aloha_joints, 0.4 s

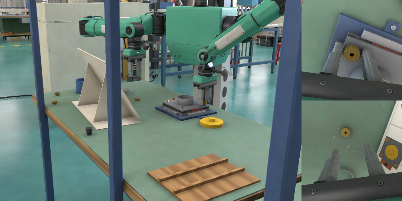R joints 88 42 -88 126 -92 91 1, 444 -139 921, 1 0 -100, 99 -12 1, 42. L joints -61 139 37 134 85 -51 -18, 394 215 833, -2 -2 -100, 98 -20 -1, 35. Torso joints 575. Base. Camera 1730 880 1262, -78 -56 -28, -58 81 1
[-1.057, 2.421, 0.644, 2.341, 1.482, -0.888, -0.306, 0.31, 1.536, 0.739, -1.541, 2.204, -1.601, 1.592, 0.016, 0.38, 0.575, 0.000, 0.000, 0.000]

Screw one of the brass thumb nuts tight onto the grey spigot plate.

[-1.079, 2.398, 0.675, 2.339, 1.480, -0.920, 0.645, 0.31, 1.536, 0.739, -1.541, 2.204, -1.601, 1.592, 0.015, 0.38, 0.575, 0.000, 0.000, 0.000]
